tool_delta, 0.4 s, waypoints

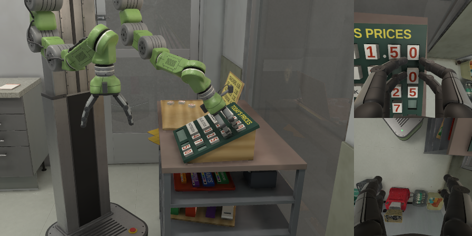R -220 355 1021, 0 100 0, 99 0 16, 126, tips 18 -74 147, 18 74 147, -18 74 147, -18 -74 147. L 202 434 1187, 56 82 7, 13 0 -99, 22, tips 18 20 147, 18 -19 146, -18 -19 147, -18 20 147. Base. Camera 565, 0 32 95, 100 -1 0

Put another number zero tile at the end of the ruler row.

R500500500500500500500r500500500 L501500503t500501500i500500500m500508497r500494498 B500500500
